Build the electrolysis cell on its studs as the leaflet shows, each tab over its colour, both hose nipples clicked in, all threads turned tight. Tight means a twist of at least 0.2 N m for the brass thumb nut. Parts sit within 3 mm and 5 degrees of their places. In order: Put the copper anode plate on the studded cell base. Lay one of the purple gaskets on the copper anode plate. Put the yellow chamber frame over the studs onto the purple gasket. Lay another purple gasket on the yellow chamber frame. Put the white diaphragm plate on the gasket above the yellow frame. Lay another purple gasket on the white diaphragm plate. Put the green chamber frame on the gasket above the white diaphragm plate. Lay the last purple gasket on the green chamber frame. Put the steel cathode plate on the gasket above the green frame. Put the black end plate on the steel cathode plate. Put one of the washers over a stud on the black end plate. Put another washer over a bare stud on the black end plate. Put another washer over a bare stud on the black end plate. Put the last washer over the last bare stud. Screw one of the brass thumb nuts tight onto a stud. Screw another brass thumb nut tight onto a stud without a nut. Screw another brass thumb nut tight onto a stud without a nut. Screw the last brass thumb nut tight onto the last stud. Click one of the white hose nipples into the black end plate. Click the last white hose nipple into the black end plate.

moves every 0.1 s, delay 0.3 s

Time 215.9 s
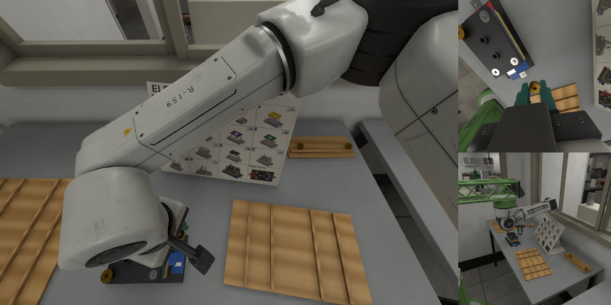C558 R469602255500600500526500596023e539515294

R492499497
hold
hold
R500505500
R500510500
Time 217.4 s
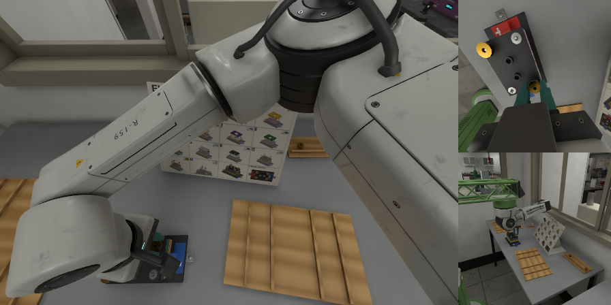C558 R456609251500600500515500599023e522522292

hold
R500500500500524500500
R500500500500548500500e498497499
R500500500500557500500
R500500500500557500500
R500500500500558500500
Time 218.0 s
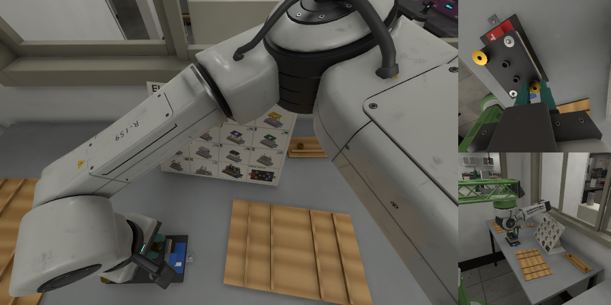C558 R456609251500600500538500592023e522522292

R500500500500558500500
R500500500500558500500
R500500500500558500500
R500500500500558500500
R500500500500558500500
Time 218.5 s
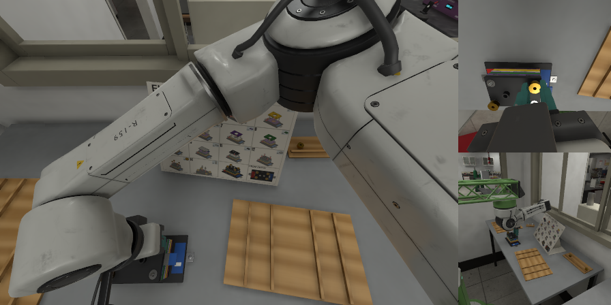C558 R456609251500600500599500510023e522521292

R500500500500558500500
R500500500500558500500
R500500500500558500500
R500500500500558500500
R500500500500558500500
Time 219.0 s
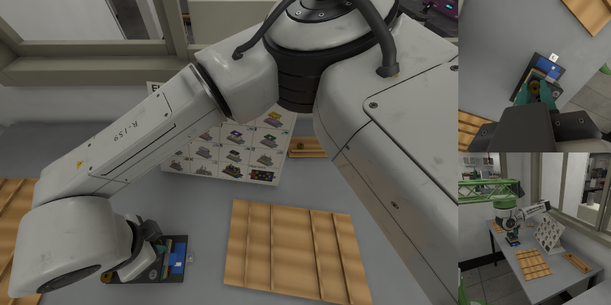C558 R456609251500600500556500417023e522522292

R500500500500558500500
R500500500500558500500
R500500500500558500500
R500500500500558500500
R500500500500558500500
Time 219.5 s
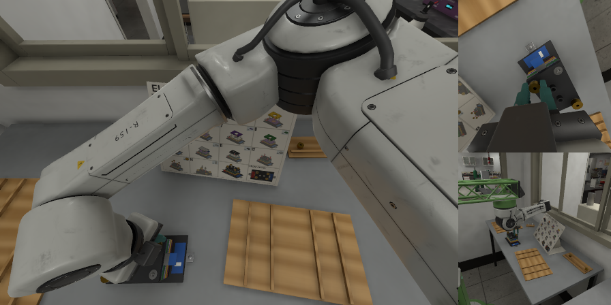C558 R456609251500600500453500412023e522522292

R500500500500558500500
R500500500500558500500
R500500500500558500500
R500500500500554500500
R500500500500534500500
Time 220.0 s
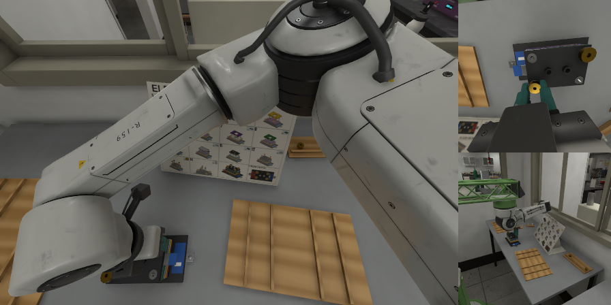C558 R456609251500600500400500501023e522523292

hold
R500500500500502500500
hold
hold
R500500500500500500510
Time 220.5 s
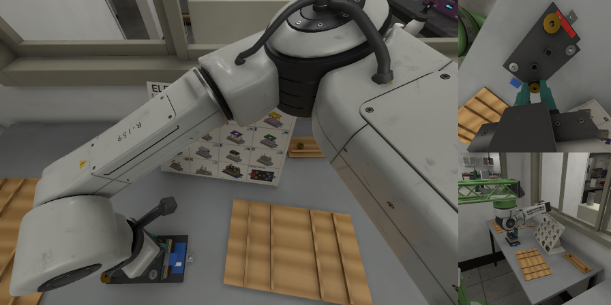C558 R456609251500600500419500559023e523524292

R500500500500500500508
hold
hold
R500500500500496500500
R500500500500476500500
R500500500500454500500
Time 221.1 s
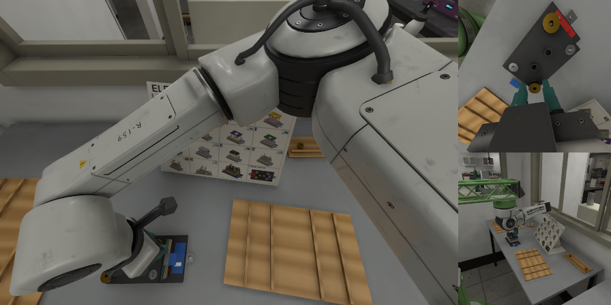C558 R456609251500600500420500560033e523523292

R500500499500444500500
R500500499500442500500
R500499500500441500500
R500499500500441500500
R500500500500442500500
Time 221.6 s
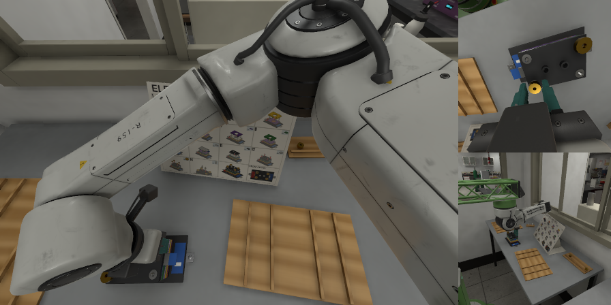C558 R456610251500600500400500496031e522523292

R500500500500442500500
R500500500500442501500
R500500500500442500500
R500500500500441500500
R500499500500441500500
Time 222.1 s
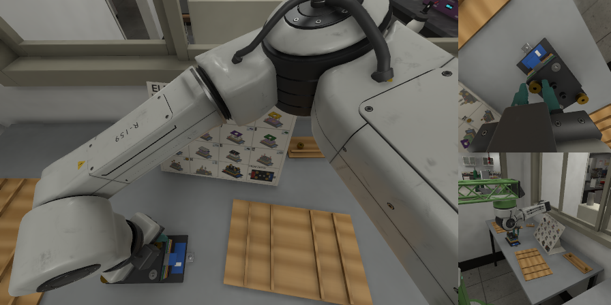C558 R456610251500600500457500410031e522523292

R501499500500442500500
R500500500500442500500
R500500500500442500500
R500500500500442500500
R500500499500442500500
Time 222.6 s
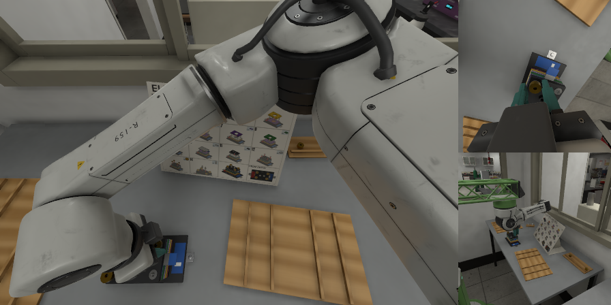C558 R456610251500600500561500421031e522522292

R500500499500441500500
R500500500500441500500
R500500500500442499500
R500500500500442499500
R500499500500442500500
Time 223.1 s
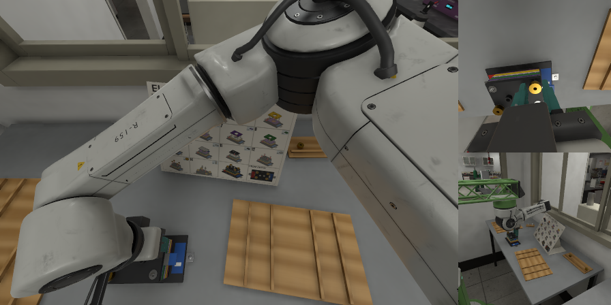C558 R456610251500600500598500518031e522522292

R501499500500442500500
R500500500500446500500
R500500500500466500500
R500500500500487500500
hold
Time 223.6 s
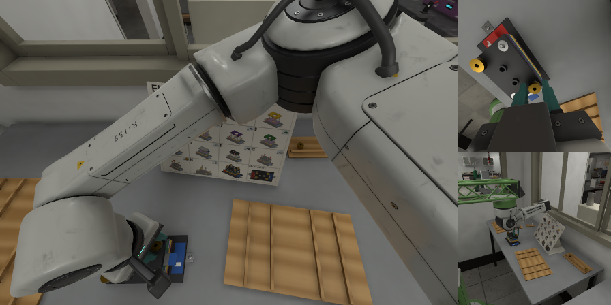C558 R456610251500600500531500595031e522521292

hold
R500500500500501500469
hold
hold
hold
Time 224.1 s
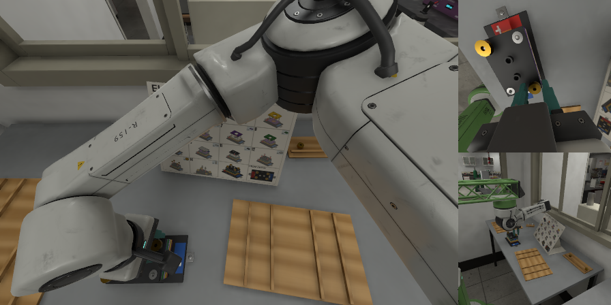C558 R456610251500600500511500599031e522522292

R500499500
hold
R500499500500503500500
R500499500500523500500
R500499500500544500500
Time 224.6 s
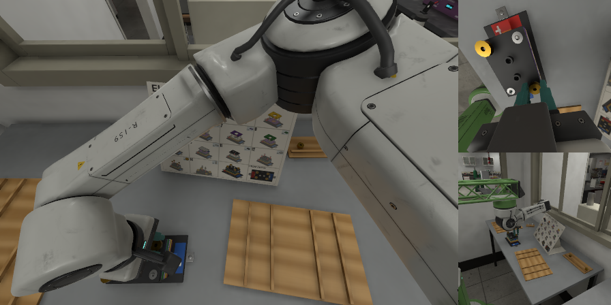C558 R456610251500600500511500599023e522522292

R500499500500553500500
R500499500500555500500
R500499500500555500500
R500499500500555500500
R500499499500555500500
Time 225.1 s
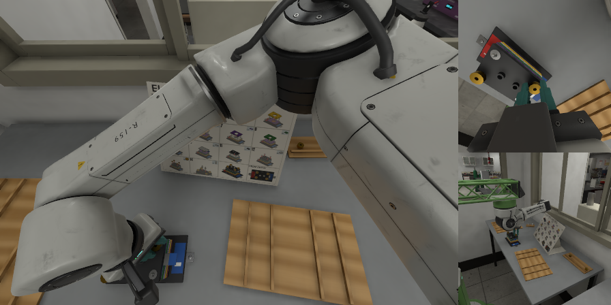C558 R456610251500600500568500573023e522522292

R500499499500555500500
R500499499500555500500
R500499499500556500500
R500499499500556500500
R499499499500555500500
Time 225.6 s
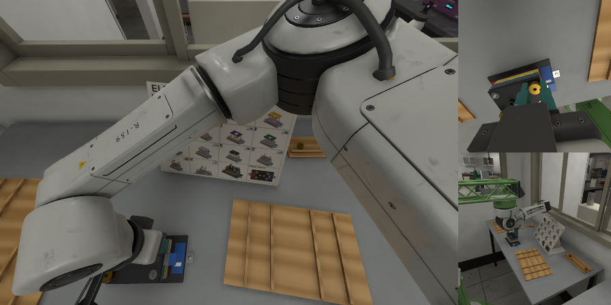C558 R456610251500600500598500479023e522522292

R499499499500555500500
R499499500500555500500e498498499
R499499500500555500500
R499499500500555500500
R499499500500556500500
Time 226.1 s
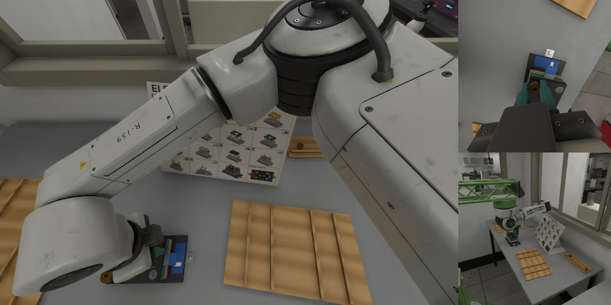C558 R456610251500600500532500405023e522523292

R499499500500556500500
R499499500500555500500
R499499500500555500500
R499499500501555500500
R499499501501555500500
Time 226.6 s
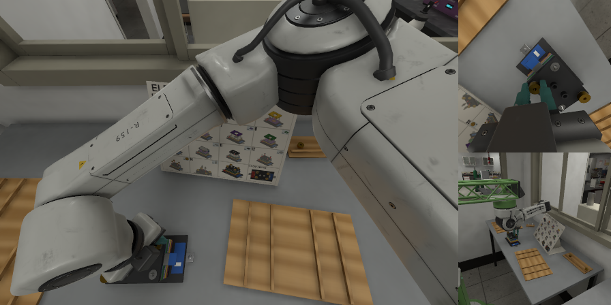C558 R456610251500600499435500424023e522522292

R499499501500555500500
R500499501500556500500
R500499501500556500500
R500499501501552500500
R500499500501532500500
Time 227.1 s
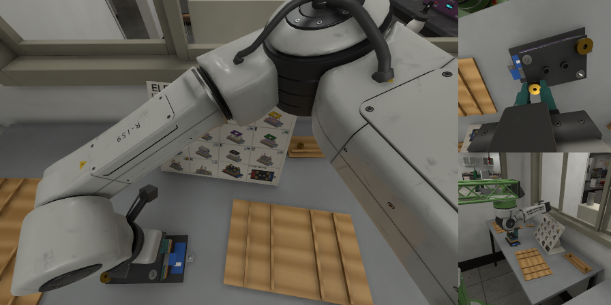C558 R456610251500600499401500517023e522523292

R500499500500512500500
R500499500500502500500
hold
R500499500500500500510
R500499500500500500508
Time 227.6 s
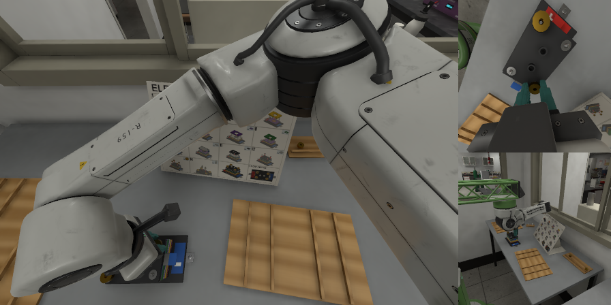C558 R456610251500600500429500570023e522523292

hold
hold
hold
R500500500
R500500500500496500500
R500500500500476500500
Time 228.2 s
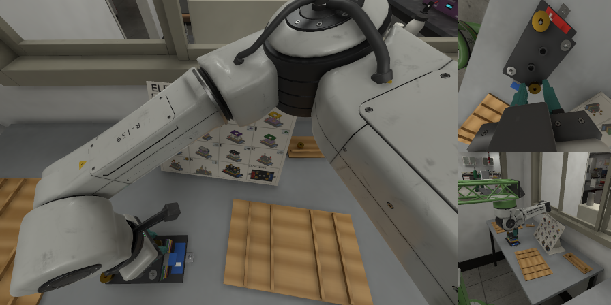C558 R456610251500600500429500570032e522523292

R500500500500454500500
R500500500500443500500
R500499500500442500500
R501499500500442500500
R501500500500441500500
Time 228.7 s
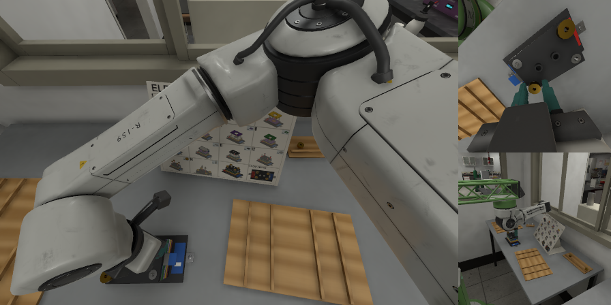C558 R456610251500600500405500531031e522523292

R500500500500441500500
R500500499500442500500
R500499499500442500500
R500499500500442500500
R500500500500442500500
